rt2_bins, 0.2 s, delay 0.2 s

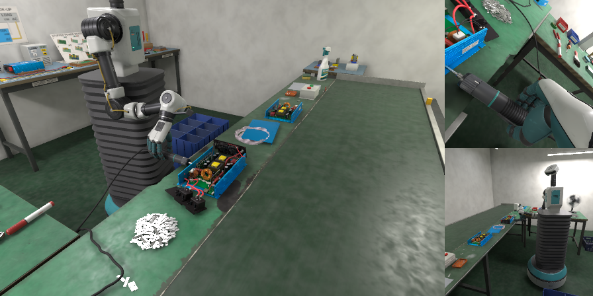R 378 -370 22, 1 6 -100, -21 -98 -6, 33, tips 15 19 124, 21 66 126, 4 67 126, -13 67 122, -28 63 109. Base. Camera 864 -1184 556, -25 84 -48, 96 28 0

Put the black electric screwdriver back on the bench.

0 122 129 130 128 128 128 208 128 128 128 128 128 128 128 128 128 128 128 128 128 128 128 128 128 128
